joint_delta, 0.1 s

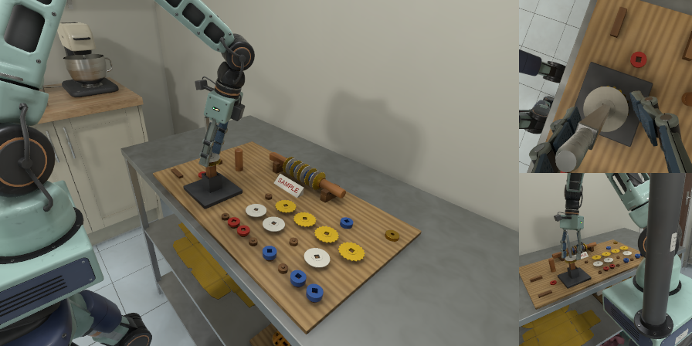R joints -31 29 -31 106 33 64 37, 447 116 142, -18 25 -95, 82 58 0, 67. Torso joints 393. Base. Camera 92 -548 510, 54 68 -50, 79 -62 1

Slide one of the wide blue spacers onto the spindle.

R501497498495496507502500 B500500500
